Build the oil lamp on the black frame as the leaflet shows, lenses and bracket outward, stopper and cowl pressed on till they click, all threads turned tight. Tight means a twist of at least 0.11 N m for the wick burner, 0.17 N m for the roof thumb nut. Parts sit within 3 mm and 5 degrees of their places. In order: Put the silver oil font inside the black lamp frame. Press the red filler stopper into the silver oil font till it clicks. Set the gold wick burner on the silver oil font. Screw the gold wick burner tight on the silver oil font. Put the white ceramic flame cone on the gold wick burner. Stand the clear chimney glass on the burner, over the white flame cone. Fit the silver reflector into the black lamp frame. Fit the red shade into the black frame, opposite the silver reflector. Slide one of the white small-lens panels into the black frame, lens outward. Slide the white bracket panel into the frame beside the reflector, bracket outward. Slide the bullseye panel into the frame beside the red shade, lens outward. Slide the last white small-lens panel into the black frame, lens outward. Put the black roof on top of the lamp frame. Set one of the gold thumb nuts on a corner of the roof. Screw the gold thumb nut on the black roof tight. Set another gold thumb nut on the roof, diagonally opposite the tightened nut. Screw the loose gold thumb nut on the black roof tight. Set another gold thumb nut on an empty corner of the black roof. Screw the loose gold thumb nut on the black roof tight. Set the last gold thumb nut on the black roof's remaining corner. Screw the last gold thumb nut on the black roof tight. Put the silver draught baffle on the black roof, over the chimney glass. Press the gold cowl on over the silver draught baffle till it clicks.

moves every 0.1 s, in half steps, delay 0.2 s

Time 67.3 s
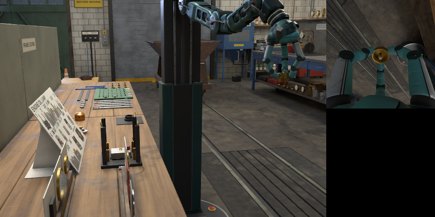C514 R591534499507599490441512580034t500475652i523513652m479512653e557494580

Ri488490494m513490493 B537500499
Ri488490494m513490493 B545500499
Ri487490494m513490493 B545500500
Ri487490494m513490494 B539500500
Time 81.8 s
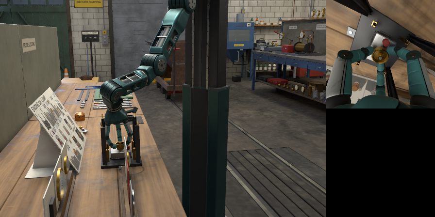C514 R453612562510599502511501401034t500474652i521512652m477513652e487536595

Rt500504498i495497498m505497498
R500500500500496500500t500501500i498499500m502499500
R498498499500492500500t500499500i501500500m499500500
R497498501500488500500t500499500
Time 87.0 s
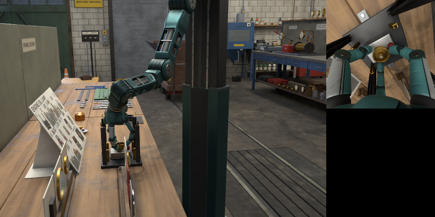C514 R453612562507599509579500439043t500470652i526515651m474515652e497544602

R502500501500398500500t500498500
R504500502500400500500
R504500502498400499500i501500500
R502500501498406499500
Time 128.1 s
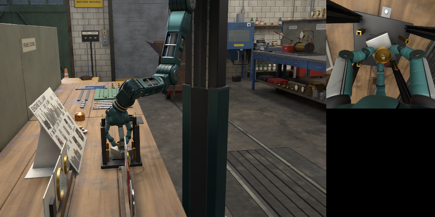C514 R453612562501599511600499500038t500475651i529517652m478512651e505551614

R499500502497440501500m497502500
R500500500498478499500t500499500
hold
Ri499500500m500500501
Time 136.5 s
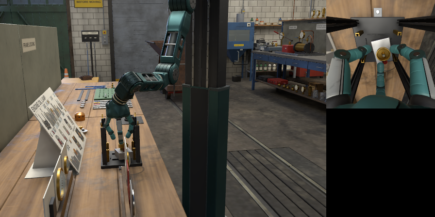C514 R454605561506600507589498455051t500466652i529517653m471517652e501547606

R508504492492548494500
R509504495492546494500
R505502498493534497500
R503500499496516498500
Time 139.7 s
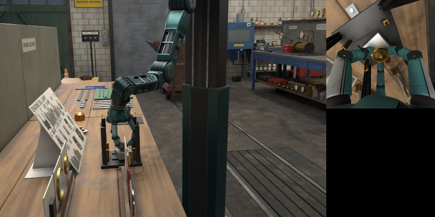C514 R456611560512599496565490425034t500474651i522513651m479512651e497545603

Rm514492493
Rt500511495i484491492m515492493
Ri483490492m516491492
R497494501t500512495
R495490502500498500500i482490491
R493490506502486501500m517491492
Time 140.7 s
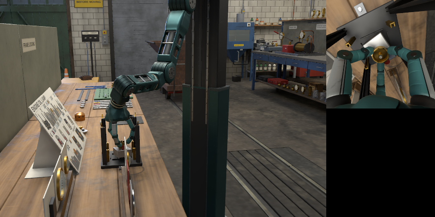C514 R454609561511599500581492441033t500474651i522513651m479512651e499546606

R496500505505410509500m520489489
R499502502505410509500m520489489
R503500499506414507500
R503500499506424507500
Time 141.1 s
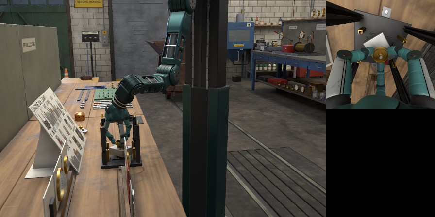C514 R453610562502600509600498503033t500475651i522513651m479512651e505550614

R502500501504440506500
R502498501501466503500
R502498501499488502500
hold
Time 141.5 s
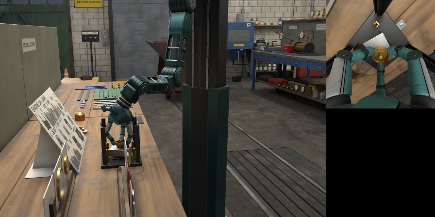C514 R454610562493599512589501546033t500475651i522513651m479512651e508553620

hold
R500500500501494498500
R500500500501486498500
R499500502501480498500
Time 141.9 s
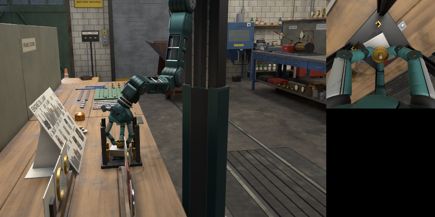C514 R454610562493599511587501549033t500475651i522513651m479512651e509553620

R499502502499476497500
R500502500499478497500
R500500500500484500500
R500498500500492500500
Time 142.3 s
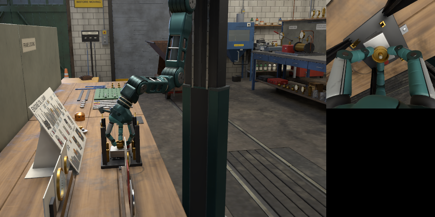C514 R454610562493599510578499562033t500475651i522513651m479512651e509553622

hold
hold
R500500500499500502500
R500504500
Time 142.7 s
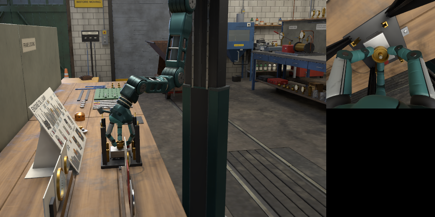C514 R454610562492599510576499565033t500475651i522513651m479512651e509553622

R502510501
R502512501
hold
hold
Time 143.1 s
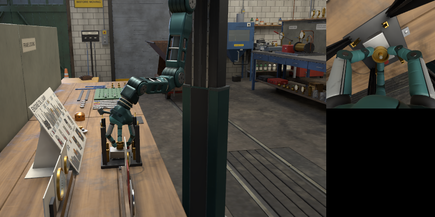C514 R454612562491599509576501565033t500475650i522513651m479512651e509553623

hold
R500500500
R502496501
R504496502502500496500
R504500502501500494500
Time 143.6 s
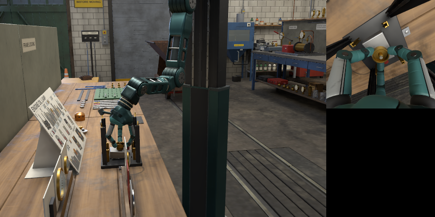C514 R454612562491599509576501565033t500475650i522513651m479512651e509553623

R500502500501500492500
R497504501501500492500
R496506500501500492500
R496506500
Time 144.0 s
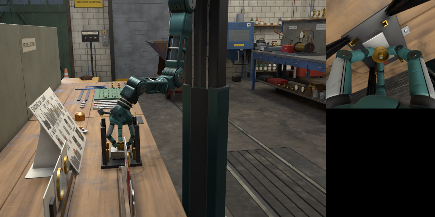C514 R454612562495599510576497565033t500475650i522513651m479512651e508553622

Rt500514495i478487488m521489489
hold
Rm522489488
hold
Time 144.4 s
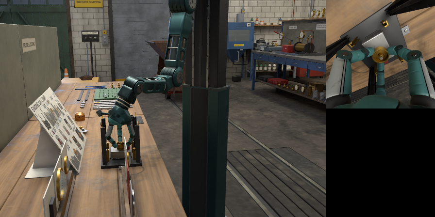C514 R454612562498599510576495565033t500475650i522513651m479512651e507553621

hold
R500500500
R500496500
R502498501m522489488
Rm521489488
R504500502501500498500m521489488
R502500501m521489488
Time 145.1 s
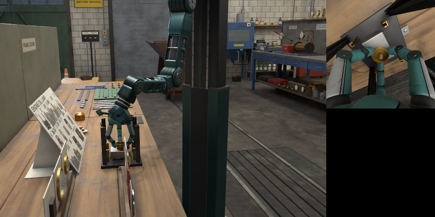C514 R454611562498599511576495565033t500475651i522513651m479512651e508553621

Rm521489488
Rm521490489
Rm521490489
R500496500i479487488m521490489
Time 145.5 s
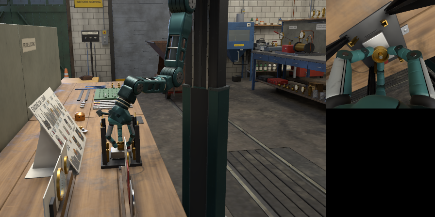C514 R454612562498599511576494565033t500474651i522513651m480512651e507553621

R498496499i479487488m521489489
Ri479487488m521489489
Ri479487488m521489489
Ri479487488m521489489
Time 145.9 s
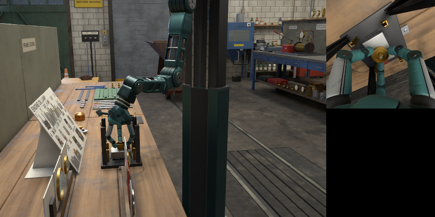C514 R454611562498599511576494565033t500474651i522513651m480512651e507553621

Ri479487488m521489489
Ri479487488m521489489
R497496501i479487488m521489489
Ri479487488m521489489
R497496501i479487488m521489489
Ri479487488m521489489
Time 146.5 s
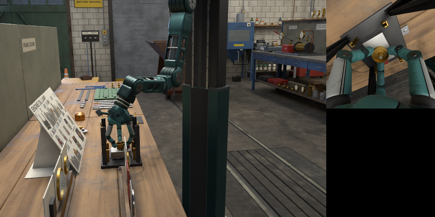C514 R453611562498599511576494565033t500474651i522513651m479512651e507553621

R500498500i479487488m521489489
Ri479487488m521489489
Ri479487489m521489489
Ri479487489m521489489
R499500502i479487488m521489489
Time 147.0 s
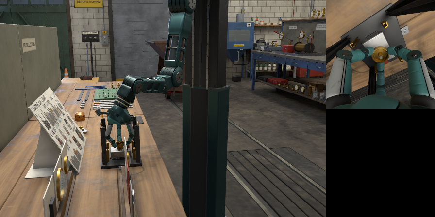C514 R453611562498599511576494565033t500474651i522513651m480512651e507553621

R499502502
R499502502i479486488m521489489
R499502502i479486489m521489489
R499502502i479486489m521489489
R500504500i479486488m521489489
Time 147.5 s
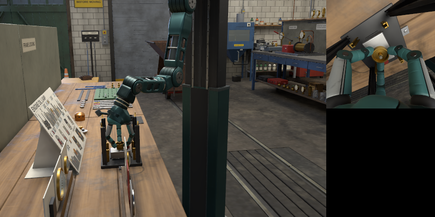C514 R453612562498599511576494565033t500474651i522513651m479512651e507553621

R503504499i479486488m521489489
R503502499i479486488m521489489
Ri479486488m521489489
R500500500i479486488m521489489
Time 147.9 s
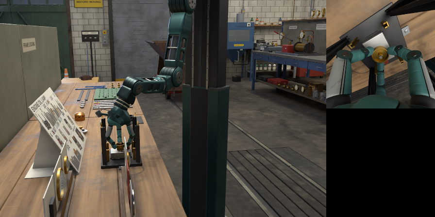C514 R454612562498599511576494565033t500474651i522513651m479512651e507553621

Ri479486488m521489489
Ri479486488m521489489
R500502500500502500500i479486488m521489489
R500502500500506500500i479486488m521489489
R498502499500514500500i479486488m521489489
R498502499500524500500i479486488m521489489
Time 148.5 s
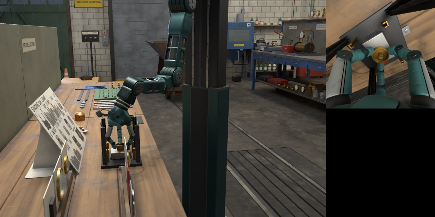C514 R454613562498599511577494563033t500475651i522513651m479512651e507553621

R498502499500530500500i479486488m521489489
R498502499501532498500i479486488m521489489
R498500499501532498500i479486488m521489489
R498502499500530500500i479486488m521489489
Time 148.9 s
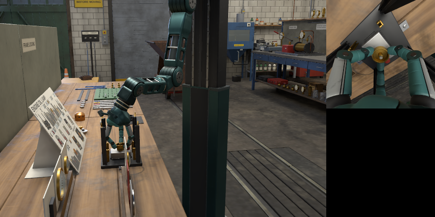C514 R454613562501599511589494546033t500475651i522513651m479512651e506552619

R498502499500518500500i479486488m521489489
Ri479486488m521489489
Ri479486488m521489489
Ri479486488m521489489
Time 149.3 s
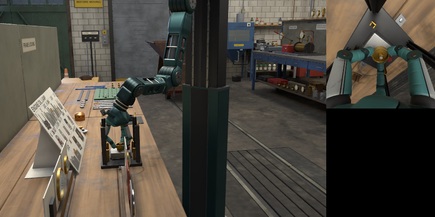C514 R454613562502599510594494533033t500475651i522513651m479512651e505551617

R498500499502502501500i479486488m521489489
R500500500501516507500i479486488m521489489
R500502500500530511500i479486488m521489489
R500502500501538507500i479486488m521489489
R497502501501538503500i479486488m521489489
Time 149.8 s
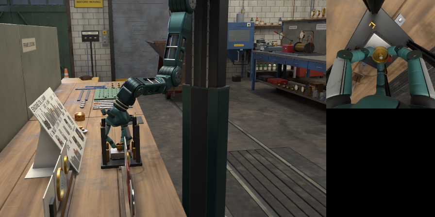C514 R454613562500599510597498525033t500475651i522513651m479512651e506551616

R497502501500524500500i480486488m521489489
Ri479486488m521489489
Ri479486488m521489489
Ri480486488m521489489
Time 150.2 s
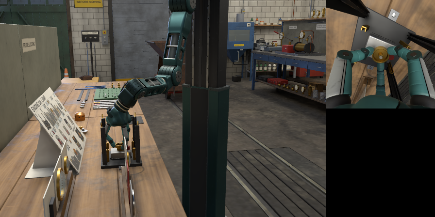C514 R454613562500599510600500504033t500475651i522513651m479512651e505550613

R500500500502502501500i480486489m521489489
R498500499502516501500i480486489m521489489
R497502501500532500500i480486488m521489488
R497502501500540500500i480486488m521489488
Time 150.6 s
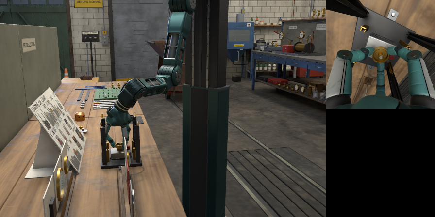C514 R454613562500599511600500498033t500474651i522513651m479512651e504550612

R497500501500538500500i480486489m521489489
R499500502502524501500i480486488m521489489
Ri480486488m521489489
Ri480486488m521489489
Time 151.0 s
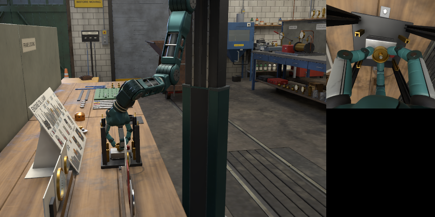C514 R453613562503599510597500474033t500474651i522513651m480512651e502548608

Ri480485488m521489489
R499502502t500512495i485489492m516492492
R499500502t500504499i495496498m506497498
Rt500499500i501500500m499500500
R499500502500496500500t500499500
R500500500500486500500t500498500i501501500m499501500
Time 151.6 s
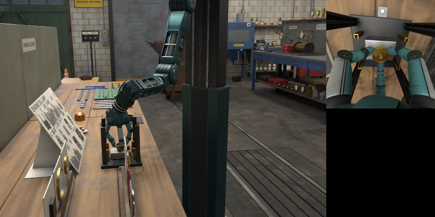C514 R453613562503599511596500473035t500473652i523513651m478513651e502548608

R502500501498450499500t500498500i501501500m499501500
R502500501499412497500t500498500i501501500
R502500501500396500500
R502500501499400502500m499501500
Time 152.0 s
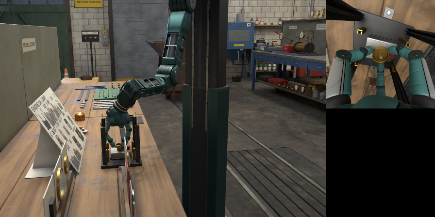C514 R453613562500599511600499510040t500471652i525514651m477514651e505551614

R499500502497438501500m498501500
R498500499497478501500t500498500i502501500m497502500
Rt500498501i502501501m497502501
Rt500498501i502501501
